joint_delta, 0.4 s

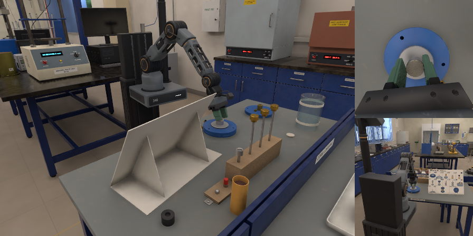R joints -9 44 94 0 19 -1, 620 89 900, 38 6 -92, 17 -99 0, 35. Torso joints 539. Base. Camera 1355 -646 1334, -77 50 -39, 55 83 -3

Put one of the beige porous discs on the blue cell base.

R500500500500500500512
